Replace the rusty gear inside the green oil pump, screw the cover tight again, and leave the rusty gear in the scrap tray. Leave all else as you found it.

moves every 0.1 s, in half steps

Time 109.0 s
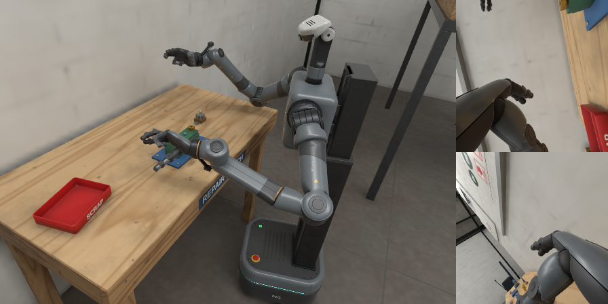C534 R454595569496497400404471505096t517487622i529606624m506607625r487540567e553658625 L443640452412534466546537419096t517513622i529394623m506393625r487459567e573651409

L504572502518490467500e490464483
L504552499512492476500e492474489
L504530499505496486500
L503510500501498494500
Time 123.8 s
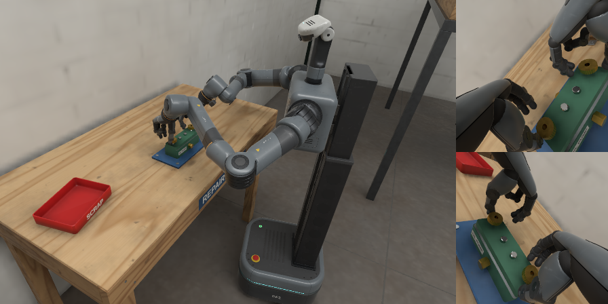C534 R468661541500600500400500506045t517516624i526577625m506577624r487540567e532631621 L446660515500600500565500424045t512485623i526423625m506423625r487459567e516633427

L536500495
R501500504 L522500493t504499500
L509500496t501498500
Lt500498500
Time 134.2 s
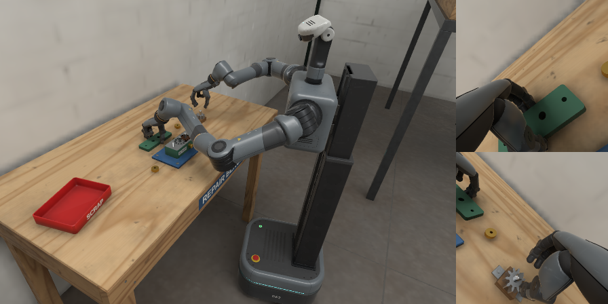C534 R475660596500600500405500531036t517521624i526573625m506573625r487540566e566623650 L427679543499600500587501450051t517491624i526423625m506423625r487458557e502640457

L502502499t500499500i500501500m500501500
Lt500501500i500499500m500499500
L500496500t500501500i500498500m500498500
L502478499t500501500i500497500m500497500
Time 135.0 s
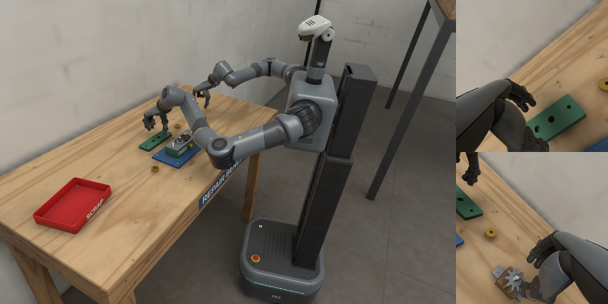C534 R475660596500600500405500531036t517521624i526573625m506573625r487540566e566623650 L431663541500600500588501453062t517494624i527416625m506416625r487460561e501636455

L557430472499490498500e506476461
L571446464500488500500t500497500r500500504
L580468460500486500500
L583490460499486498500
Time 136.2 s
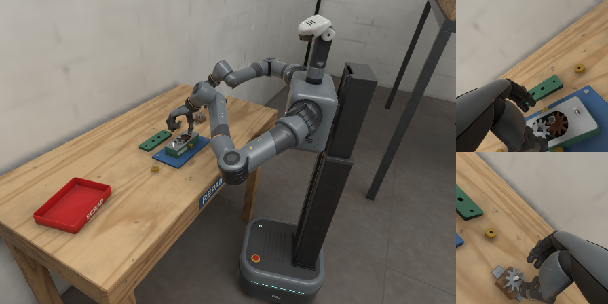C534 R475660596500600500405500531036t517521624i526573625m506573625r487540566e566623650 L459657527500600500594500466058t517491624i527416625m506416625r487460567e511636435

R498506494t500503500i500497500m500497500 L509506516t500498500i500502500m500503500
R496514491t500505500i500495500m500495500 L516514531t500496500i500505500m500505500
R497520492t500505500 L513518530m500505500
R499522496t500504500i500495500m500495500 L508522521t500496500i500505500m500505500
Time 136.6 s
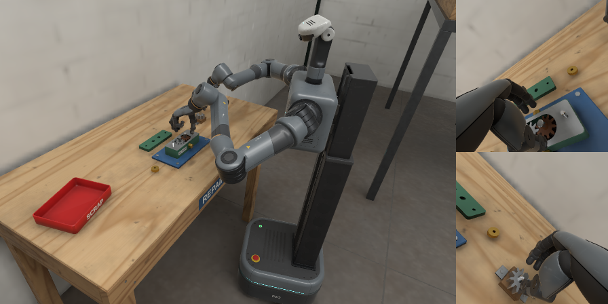C534 R474664595500600500405500531027t517525624i525568625m506568625r487540566e565625649 L462660532500600500594500466051t517488624i527420625m506421625r487460567e509638439

R500522497t500504500i500495500m500495500 L506524508t500496500i500505500m500505500
R499522498t500504500i500495500m500495500 L504524502t500496500i500505500m500506500e503504498
R499520498t500504500i500495500m500495500 L500518500t500496500i500505500m500506500
R500516500t500504500i500495500m500495500 L499514498t500496500i499506500m500506500
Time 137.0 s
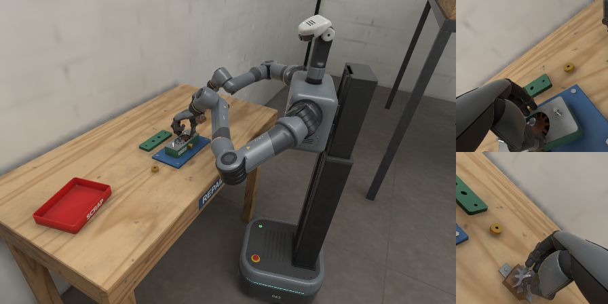C534 R474668594500600500405500531017t517529624i525562625m506562625r487540566e565627649 L462664533500600500594500466040t517483624i526426625m506427625r487460567e510639439

Rt500504500i500495500m500495500 L500510500t500496500i499506500m500506500
Rt500504500i500495500m500495500 Lt500495500i499506500m500506500
Rt500505500i500495500m500495500 Lt500495500i499506500m500506500
Rt500499500i500495500m500495500 Lt500495500i499506500m500506500
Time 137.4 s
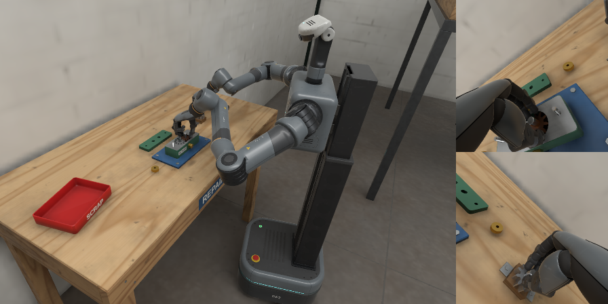C534 R474669594500600500405500531008t517533624i524557625m506557625r487540566e565628649 L462665533500600500594500466027t517478624i525434625m506435625r487460567e510640439

R500500500i499494500m500500499 Lt500495500i499506500m500506500
Rt500506498i500498499m500498498 Lt500494500i499506500m500506500
Rt501515496i500496498m500495497r500501498 Lt500494500i499506500m500506500
Rt502518495i500496498m500493498r500500497 Lt500494500i499506500m500506500
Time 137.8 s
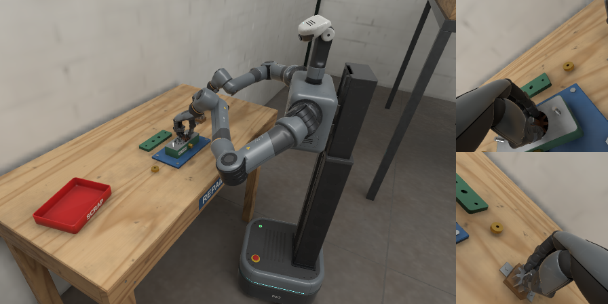C534 R474669594500600500405500531006t517534623i524555625m506557624r487540565e565628649 L462665533500600500594500466014t517472624i525441625m506442625r487460567e510640439

Ri500495498 Lt500494500i499507500m500506500
Rt501514496m500493497r500500497 Lt500494499i499507499m500506499
Rt501513496r500500497 Lt500496499m500500499
Lt501492498i500504498m500504498r500500499
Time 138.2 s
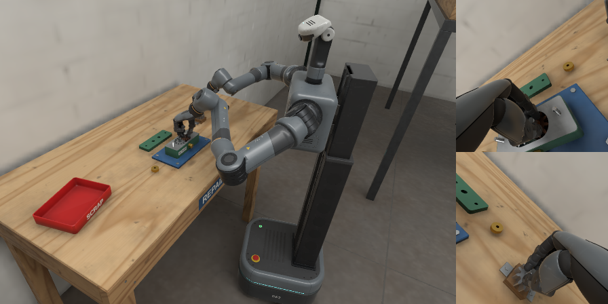C534 R474669594500600500405500531005t517535624i524555625m506556625r487540562e566628649 L462665533500600500594500466007t517469624i524445625m506445625r487460567e510640439

Rr500500497 Lt501486496i499506497m500507496r500500497
Lt501485495i499507497m500508496
Lm500508496r500500497
Rr500501498 L500498500r500500497
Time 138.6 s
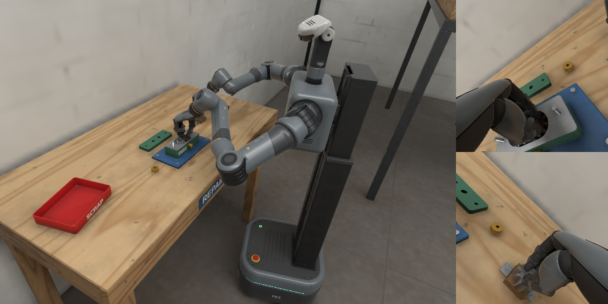C534 R474669594500600500405500531005t517535624i524555625m506556625r487540559e566628649 L462665533500600500594500466004t517467623i524446625m506446625r487460563e510640439

Li499507498r500500497
Lr500500497
Rr500501498
Lr500499497
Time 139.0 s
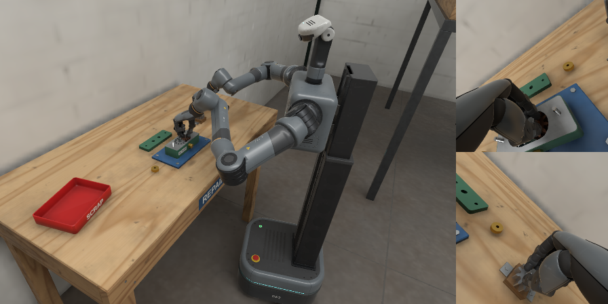C534 R474669594500600500405500531005t517535624i524555625m506556625r487542557e566628649 L462665533500600500594500466004t517467623i524446625m506446625r487460560e510640439

R500498500 L500496500
R500486500 L500480500
R500472500 L500462500r500499498
R500462490t501515495i499493497m500492496r500501500e490482500 L502452499
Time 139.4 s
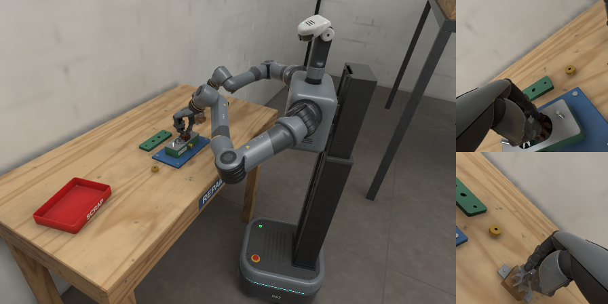C534 R474665594500600500405500532005t517535623i524555625m506557625r487542556e565627649 L462660533500600500594500466004t517467623i524446625m506446625r487458557e509638439

R498456477500502500500t501517494i499492497m500491496 L500452493500498500500t502484495i499508496m500509496r500499499
R492452459500506500500t502519493i499491496m500490495 L480460470506488501500t502482494i499510496
R488454444500508500500 L458472441512480503500t502481493m500510495
R487462432500508500500i499492497 L447484422516474505500
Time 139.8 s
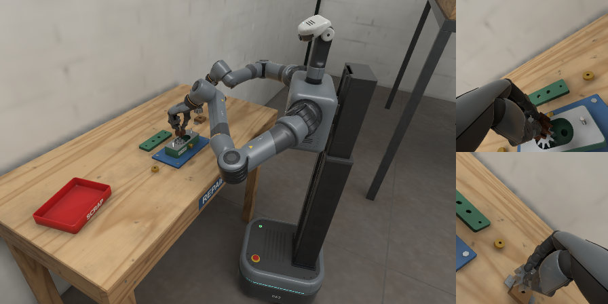C534 R472656585500600500407500536004t517535623i524554624m506557625r486543556e557625645 L456653525498600506597503476004t517466623i524446625m506446625r486458557e510636436

R488470427500508500500 L445488416518468507500
R486476425500510500500 L444490415519466506500m500511495e536496455
R486480425500510500500 L443492418519466506500e534494459
R486484425500510500500 L443496418516468505500
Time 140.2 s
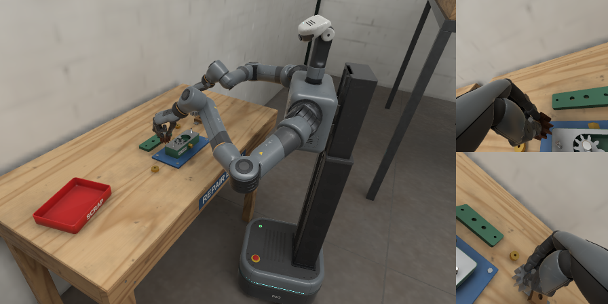C534 R469651568500600500409500543004t517535623i524554624m506557625r486543556e542626634 L443651507491598519600509503003t517466623i524446625m506446625r486458557e519635425

R486488425500510500500e442490439 L443498418516468505500
R486490425500510500500e447470442 L444498419518468507500
R486492425500510500500e451452444 L444500419518468507500
R486496425500510500500e455442444 L446500418516468505500
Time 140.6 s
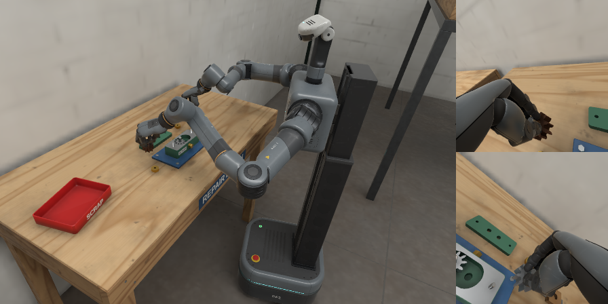C534 R466650551501600500413500550004t517535623i524554624m506557625r486543556e529620621 L429651489481594529595510528003t517466623i524446625m506446625r486458557e524636420

R486498425498510501500e460442440 L444500419516470505500
R486502425498510501500e465448436 L444502419518470507500
R488506427500510500500e470466433 L444504419518470507500
R489516438500508500500e476492438 L444506419516470505500
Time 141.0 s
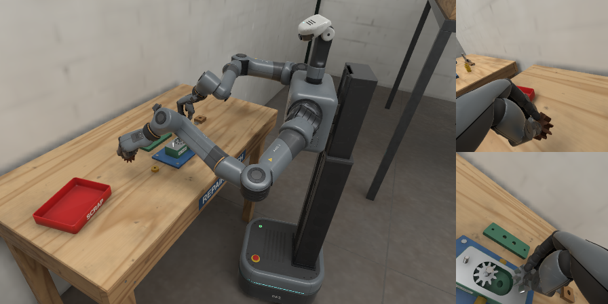C534 R463651535501600500417500556004t517535623i524554624m506557625r486543556e522609606 L416652471471588536586508550003t517466623i524446625m506446625r486458557e527638419

R491524454498506501500e485510454 L444508419515472504500
R495526476e490508477 L444506422515474506500
R501524494e498510494 L445510424515474506500
R503512500 L445510424512474506500
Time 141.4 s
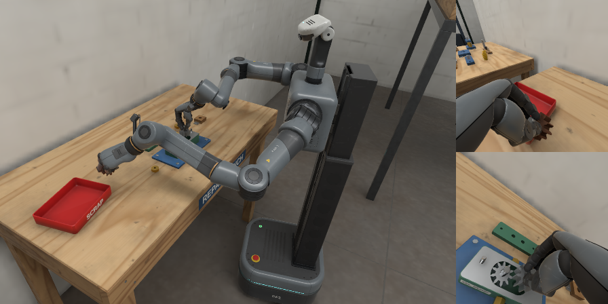C534 R461657530500600499419500558004t517535623i524554624m506557625r486543556e520611600 L403654453460583539574504567003t517466623i524446625m506446625r486458557e525639421

L445512424511476504500
L449516426511480504500
L451518432508484504500
L462514446504490502500
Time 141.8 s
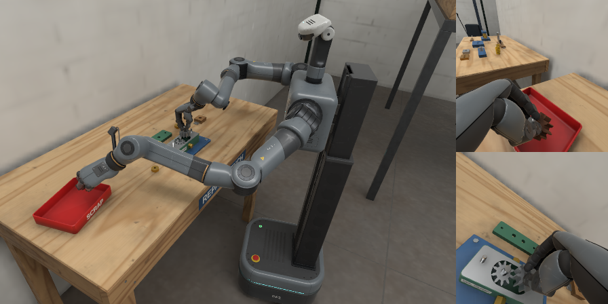C534 R462657530500600499418500558004t517535623i524554624m506557625r486543556e520612600 L391658437453579539564500577003t517466623i524446625m506446625r486458557e520640427

L475508466
L488502484
hold
hold
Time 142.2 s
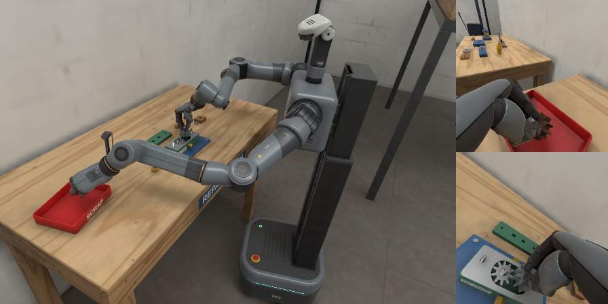C534 R462657530500600499418500558004t517535623i524554624m506557625r486543556e520612600 L388659434453579539564500577003t517466623i524446625m506446625r486458557e517639429

R501498502
hold
R502498503
Lt501482494i499510496m500512494
hold
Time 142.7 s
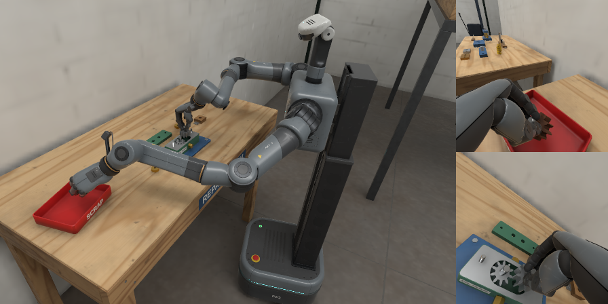C534 R462657530500600499418501558004t517535623i524554624m506557625r486543556e520612601 L388659434453579539564500577003t517466623i524446625m506446625r486458557e517639429

hold
R503498500500502500500 L500500500
R503502500500504500500 L500504500
R502506499500504500500 L501508502
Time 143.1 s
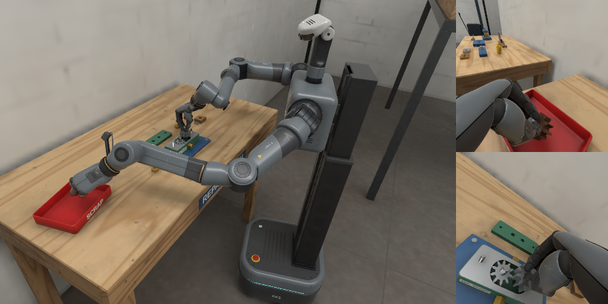C534 R462658530500600499419501559004t517535623i524554624m506557625r486543556e520612600 L388660434453579539564500577003t517467623i524447625m506446625r486458557e517639430

R502506499 L503508500
R502506499501502502500 L502508499
R503506500 L502508499
R503504500 L503510500
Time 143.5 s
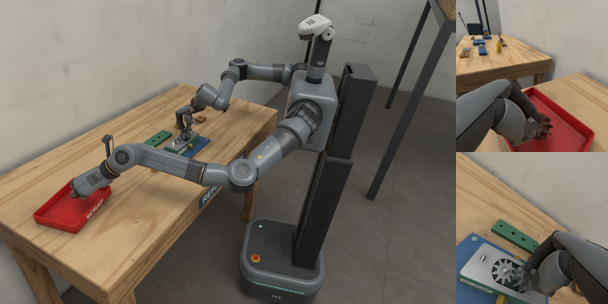C534 R462660530500600500420500560004t517535623i524554624m506557625r486543556e519613599 L388663434453579539564500577003t517467623i524447625m506446625r486458557e517640430

R501504502 L503508500
R501506502 L501508502
R503506500 L501508502
R502506499 L501508502
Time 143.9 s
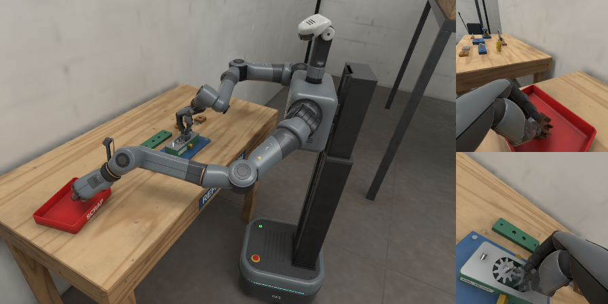C534 R462661530500600500420500560004t517535623i524554624m506557625r486543556e520614600 L388665434453579539564500577003t517467623i524447625m506446625r486458557e517641430

R500506500 L503508500
R501506502 L502508499
R503506500 L502508499
R503506500m500489494 L501508502
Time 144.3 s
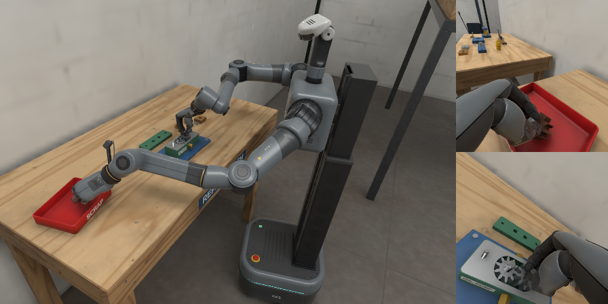C534 R462663530500600500420500560004t517535623i524554624m506557625r486543556e520615599 L388668434453579539564500577003t517467623i524447625m506446625r486458557e518642430

R501506502 L503508500
R500506500 L502508499
R502506499 L502508499
R503506500 L503508500
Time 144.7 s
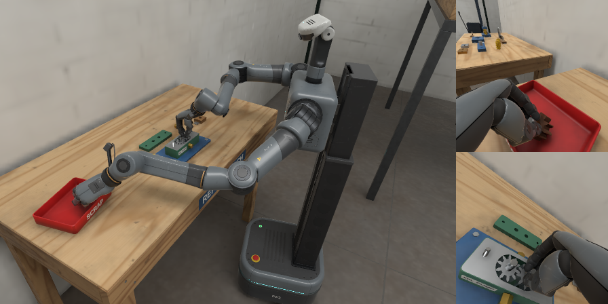C534 R462665530500600500420500560004t517535623i524554624m506557625r486543556e520616599 L388670434453579539564500577003t517467623i524447625m506446625r486458557e518643431

L503506500
L501500502
hold
hold
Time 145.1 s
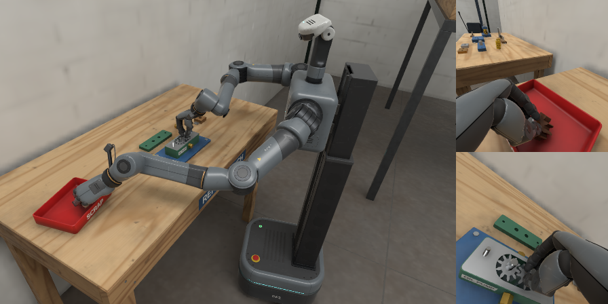C534 R462665530499600500420500560004t517535623i524554624m506557624r486543556e520616599 L388671434453579539564500577003t517467623i524447625m506446625r486458557e518643431

Rt501516495i500494498m500491496 Lt502484495i499508497m500510495
Rt501507498i500498499m500496498 Lt501493498i500503499m500504498
Rt500499500i500501500m500501500 L500498500t500501500i500499500m500499500
R501496502t500499500 L500494500i500499500
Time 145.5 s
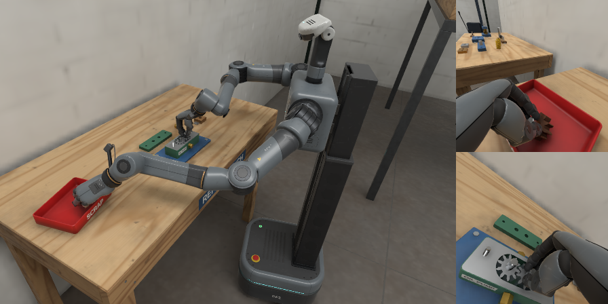C534 R462665530500600500420500560006t517534624i524555624m506558625r486543556e520616599 L388671434453579539564500577006t517468624i524445625m506445625r486458557e518643431

R500484500t500498500i500501500m500502500 L501476502t500502500i500498500m500498500
R500472503t500498500i500502500m500502500 L502458506500502500500t500502500i500498500m500498500e499484488
R498464514500494500500t500496500i500505500m500505500e502478516 L513456530494512499500t500504500i500495500m500496500e504484482
R494464529500488500500t500491500i501512500m500510500r500499505 L523466560489522498500t500509500i501488500m500488499r500501505e511492482
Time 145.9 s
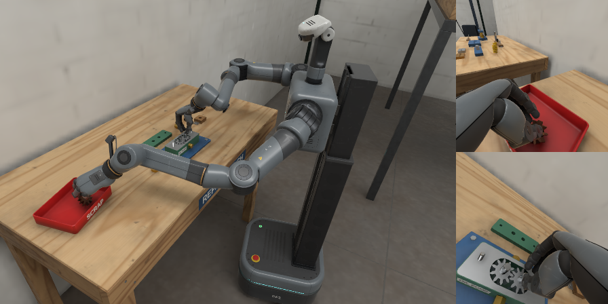C534 R461659532500600500418500558013t517530624i525559624m506561625r486543556e520613601 L390663438455580539568502573013t517471624i524442625m506441626r486458557e518641429

R486470548500480500500t500486500i502517500m500514500 L528476584483532498500t500513500i502483500m500484499r500502506e511492484
R481482562499474498500t500483500i502519500m500517500r500499505 L531488594479540496500t500516500i502481500m500481499r500502508
R480492567499472498500t500488500i501515500m500513500r500499505 L530492597476544495500t500518500i502481500m500482500
R480500567500470500500r500499505 L533494600478544494500t500518500i502482500m500482500r500500504
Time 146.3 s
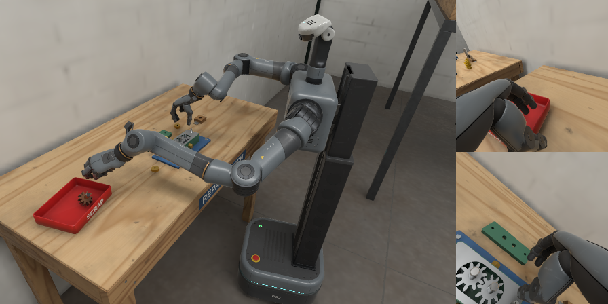C534 R457656545500600500409500541049t517514624i526579625m506579625r487541563e525611614 L397661459469588537587510549054t517490624i527419625m506419625r487460565e520639426

R481508564500470500500r500499504 L533496598479542496500t500518500i502483500m500483500
R481514564500472500500 L533498598480540497500t500510500
R481520564500474500500 L533502598481540494500t500503500e484488509
R481524564498476501500 L532502599481540494500
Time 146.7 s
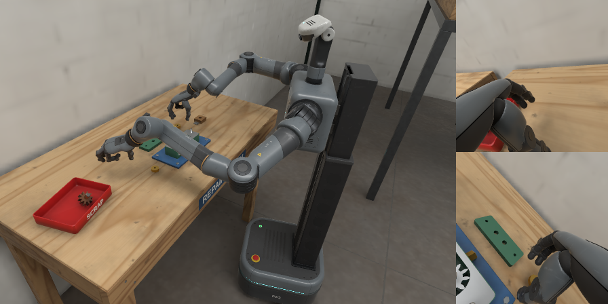C534 R453659560500600500402500520052t517512624i527581624m506581625r487541566e533612626 L405661481483594530598512518080t517502624i528406625m506405625r487460566e517638428

R481528562498480501500e532504539 L533504598481538494500
R483532558500482500500 L534504599482538496500
R486534548500486500500 L534506599482538496500
R489534538500490500500 L533508598482536496500
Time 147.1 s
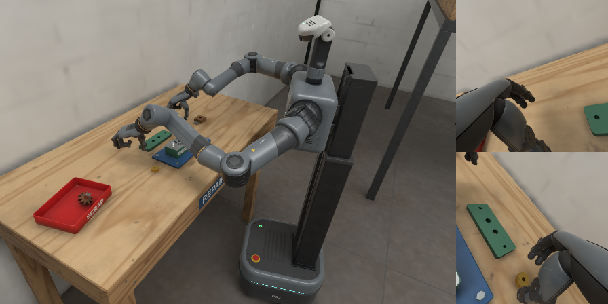C534 R449667571500600500400500507052t517512624i527581624m506581625r487541566e539614634 L413663502493598519599510487079t517502624i528405625m506405625r487460566e512637434

R492528529 L534510599482534496500
R494520519 L533512598483534498500e471492544
R499510508 L533514598485532496500
L535518596485530496500
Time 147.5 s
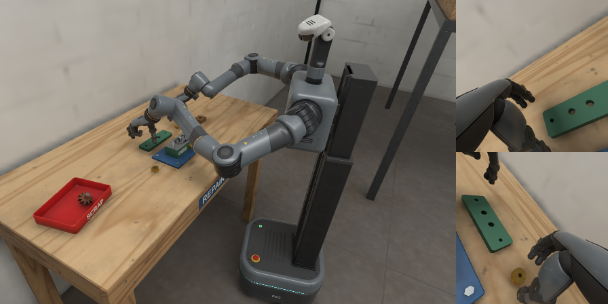C534 R448670575500600500400500506052t517512624i527581624m506581625r487541566e541615635 L421666524498600506592504462079t517502624i528405625m506405625r487460566e506636444

L535520594488526497500
L531520584490520497500
L523518568494512499500
L518516547
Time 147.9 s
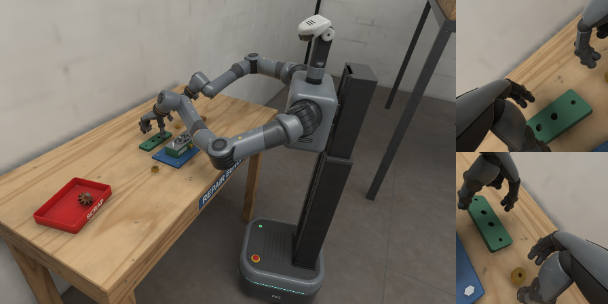C534 R448670575500600500400500506052t517512624i527581624m506581625r487541566e541615635 L427670541500600500587500450079t517502624i528405625m506405625r487460566e502637455

L510508523
R500498500500498500500
L500500500
R500500500
hold
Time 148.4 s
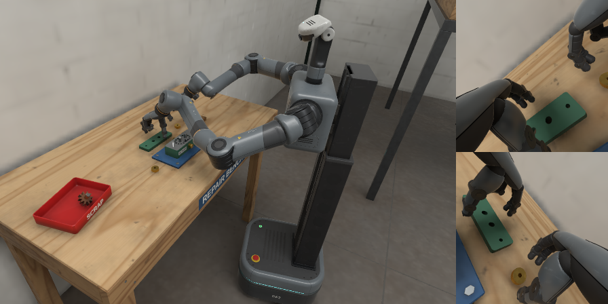C534 R448670575500600500400500505052t517512624i527581624m506581625r487541566e541615635 L428671543500600500587500450079t517502624i528405625m506405625r487460566e502638457

hold
hold
R500500497
hold
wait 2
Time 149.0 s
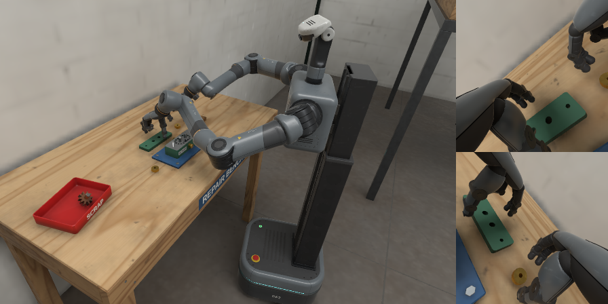C534 R448670574500600500400500505052t517512624i527581624m506581625r487541566e541616635 L428671542500600500587500450079t517502624i528405625m506405625r487460566e502638457

L497506500t500496500i500503500m500505500
L496512498
L497518500i500503500m500505500
L497522500t500497500i500503500m500505500
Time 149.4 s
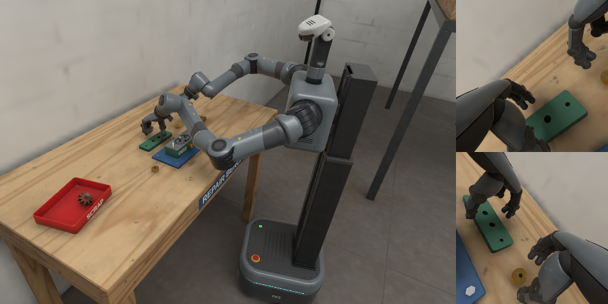C534 R448670574500600500400500505052t517512624i527581624m506581625r487541566e541616635 L427674542500600500587500450072t517498624i528408625m506410625r487460566e502639457

L500524500t500497500i500503500m500505500
L500522500t500497500i500503500m500505500
L500520500t500497500i500503500m500505500
L500516500t500497500i500504500m500505500
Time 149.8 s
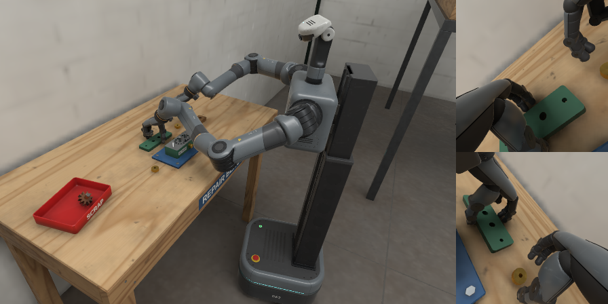C534 R448670574500600500400500505052t517512624i527581624m506581625r487541566e541616635 L427679542500600500587500450063t517494624i527412625m506416625r487460566e503641458

Lt500497500m500505500
L502502499t500497500i500504500m500505500
Lt500497500i500504500m500505500
Lt500497500i500504500m500505500
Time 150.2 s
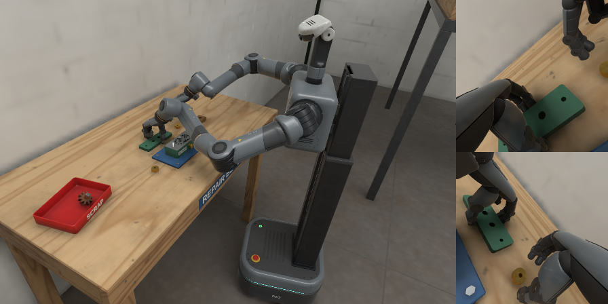C534 R448670574500600500400500505052t517512624i527581624m506581625r487541566e541616635 L427679542499600500587501450057t517492624i527417625m506420625r487460566e503641457

Lt500501500i500504500m500500499
Li500504500
Li500505500
Lm500500501
Li500505500
Lt500493500m500503500
Lt501477498i499511499m500510498r500500498
Lt502463493i499518496m500517495r500500497
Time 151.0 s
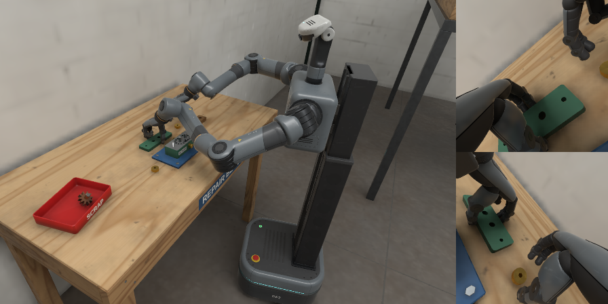C534 R448670574500600500400500505052t517512624i527581624m506581625r487541566e541616635 L427679543499600500587501450054t517491624i527420625m506421625r487460566e503641457

Lt502469495i499516497m500514496r500500498
Lt501491499i500505499m500504499r500500501
L499500498t500503500i500499500m500499500r500500502
L499498498t500503500i500498500m500498500r500500502
